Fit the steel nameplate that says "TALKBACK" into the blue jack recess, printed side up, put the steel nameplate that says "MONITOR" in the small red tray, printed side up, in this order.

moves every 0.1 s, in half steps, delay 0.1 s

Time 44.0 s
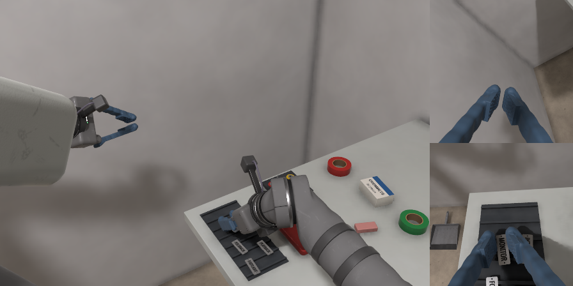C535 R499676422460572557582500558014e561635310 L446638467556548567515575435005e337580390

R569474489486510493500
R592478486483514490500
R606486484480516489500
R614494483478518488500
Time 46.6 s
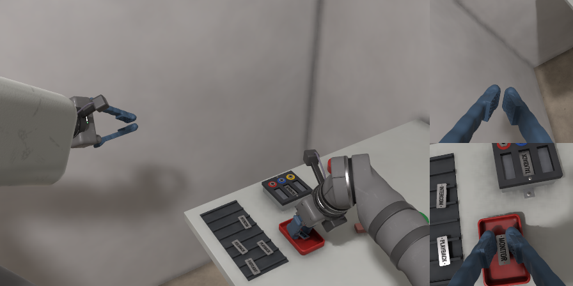C535 R535678416478587543589500545014e572622307 L446638467556548567515575435005e337580390

hold
hold
hold
hold
hold
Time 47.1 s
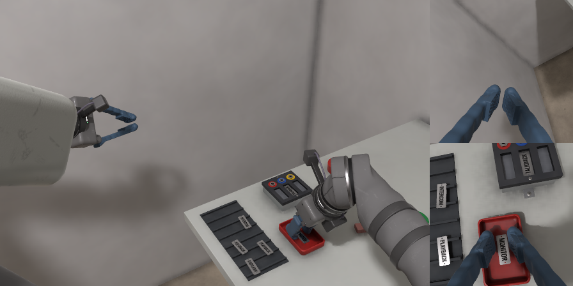C535 R535678416478587543589500545018e572622307 L446638467556548567515575435005e337580390

R500498500
R500486500
R500472500
R500460500
R500456500
R500468500
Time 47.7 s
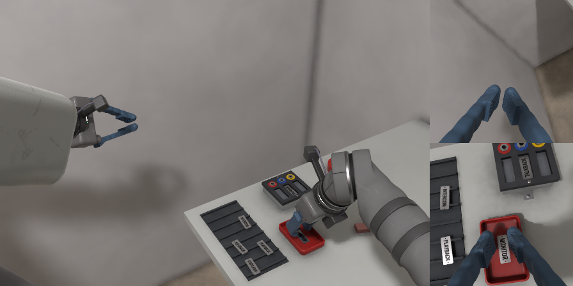C535 R535673416478587544589500545018e573620307 L446638467556548567515575435005e337580390

R500482500
hold
hold
hold
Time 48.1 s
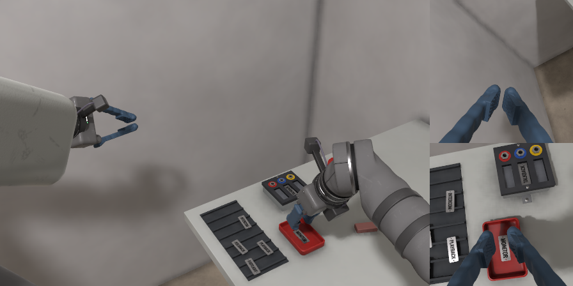C535 R535670416478587544589500545018e573618307 L446638467556548567515575435005e337580390

hold
R501486497500500500540
R503470492500500500540
R508442484500500500540
R512420478498500501540
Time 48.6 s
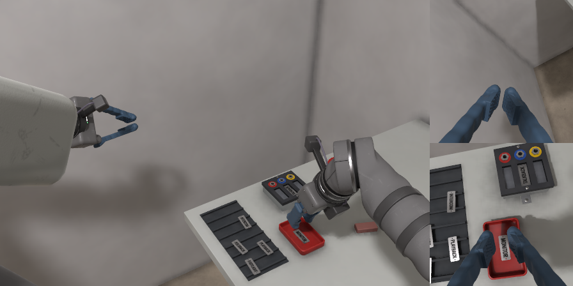C535 R535668415478587544589500545027e574616307 L446638467556548567515575435005e337580390

R515402472500500500540
R515398472498500501540
R513412475500500500540
R509434481498500501526
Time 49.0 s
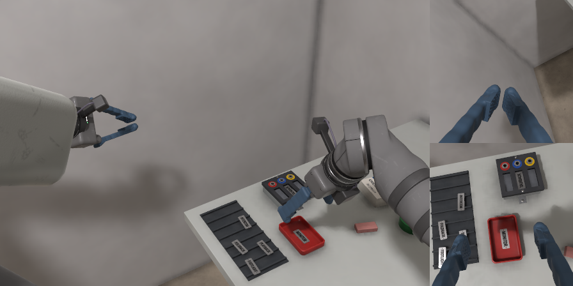C535 R537655411478587544589500545098e578610305 L446638467556548567515575435005e337580390

R506462489
R502480495
hold
hold
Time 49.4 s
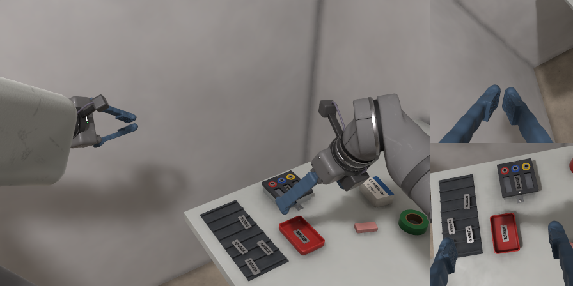C535 R539647409478588543589500545124e580606303 L446638467556548567515575435005e337580390

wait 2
L500500500500500500540
L500500500500500500540
L500500500500500500540
L500500500500500500540
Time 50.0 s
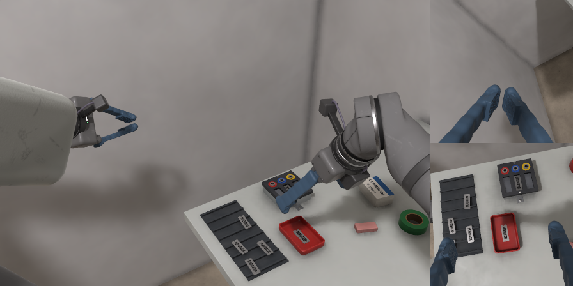C535 R539646409478588543589500545124e580606304 L446638467556548567515575435018e337580390

L500500500500500500540
L500500500500500500540
L500500500500500500540
L500500500500500500540
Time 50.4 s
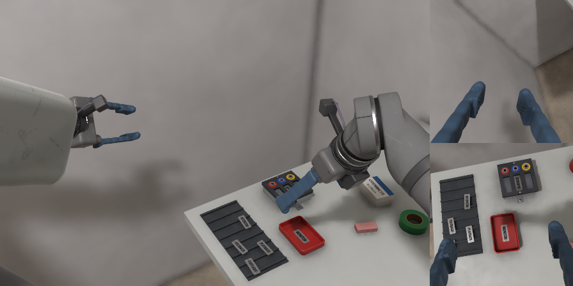C535 R539646409478588543589500545124e580606304 L446638467556548567515575435049e337580390

L500500500500500500540
L500500500500500500540
L500500500500500500526
hold
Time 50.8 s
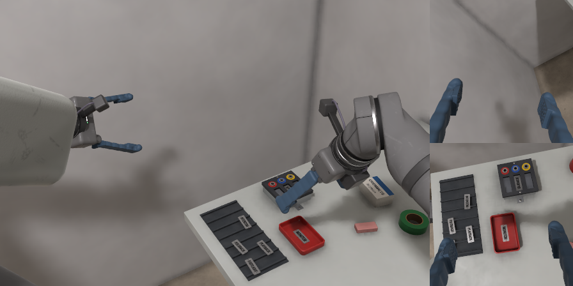C535 R539646409478588543589500545124e580606304 L446638467556548567515575435123e337580390

hold
hold
hold
hold
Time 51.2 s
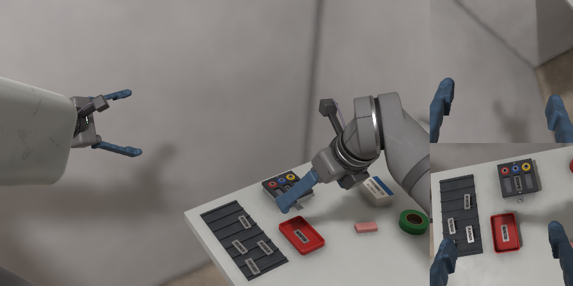C535 R539646409478588543589500545124e580606304 L446638467556548567515575435124e337580390

hold
hold
hold
hold
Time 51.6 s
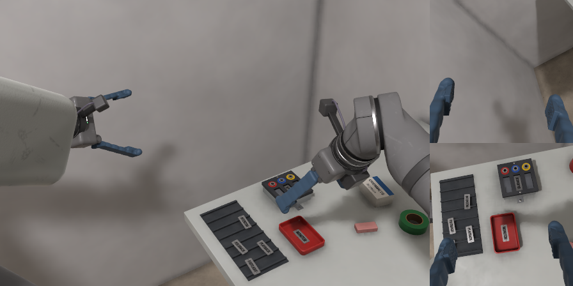C535 R539646409478588543589500545124e580606304 L446638467556548567515575435124e337580390

hold
hold
hold
hold
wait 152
done
